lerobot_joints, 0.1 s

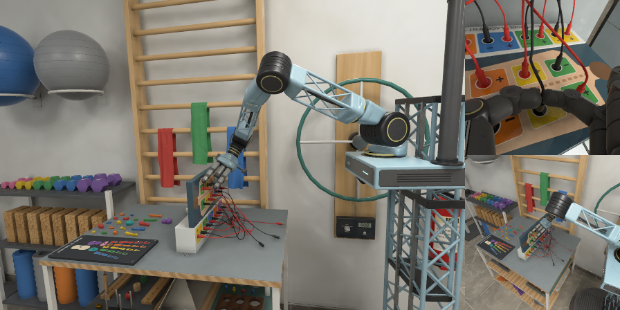R joints -20 61 -58 110 -75 -73 5, 772 -130 1044, 49 37 -79, -1 91 42, 0, tips 0 -13 155, 30 99 176, 0 9 158, -30 100 174. Torso joints 664. Camera 542 1211 1394, 10 -98 -15, -99 -10 -4
{"j1.pos": -20.1, "j2.pos": 61.2, "j3.pos": -58.0, "j4.pos": 109.5, "j5.pos": -75.0, "j6.pos": -72.6, "j7.pos": 5.1, "grip.pos": 0, "thumb_x.pos": 0.0, "thumb_y.pos": -12.8, "thumb_z.pos": 155.5, "index_x.pos": 30.3, "index_y.pos": 99.1, "index_z.pos": 175.6, "middle_x.pos": 0.0, "middle_y.pos": 8.9, "middle_z.pos": 158.0, "ring_x.pos": -30.3, "ring_y.pos": 100.5, "ring_z.pos": 174.1, "t1.pos": 664.3}

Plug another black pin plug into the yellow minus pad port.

{"j1.pos": -20.1, "j2.pos": 61.1, "j3.pos": -58.0, "j4.pos": 109.3, "j5.pos": -75.4, "j6.pos": -72.8, "j7.pos": 4.9, "grip.pos": 0, "thumb_x.pos": 0.0, "thumb_y.pos": 4.7, "thumb_z.pos": 144.4, "index_x.pos": 30.3, "index_y.pos": 107.6, "index_z.pos": 170.2, "middle_x.pos": 0.0, "middle_y.pos": -20.0, "middle_z.pos": 137.1, "ring_x.pos": -30.3, "ring_y.pos": 97.7, "ring_z.pos": 175.4, "t1.pos": 664.5}
